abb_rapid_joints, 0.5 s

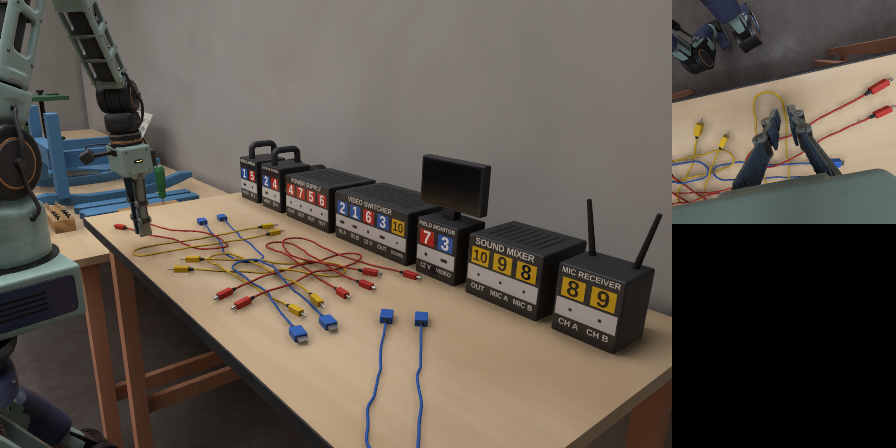R joints -30 19 6 126 -9 33 49, 355 220 54, 7 -1 -100, 10 99 0, 16. Torso joints 315. Base. Camera -172 -876 415, 69 66 -30, 69 -72 0
MoveAbsJ [-30.4,19.0,6.3,125.9,-8.8,32.7,49.5], vmax, fine, tool0;
g_MoveTo 16.2;
Set_torso [315.2];
Set_base [0.0,0.0,0.0];

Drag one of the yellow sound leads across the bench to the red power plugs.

MoveAbsJ [-31.5,23.4,5.1,126.9,-10.4,27.2,51.2], vmax, fine, tool0;
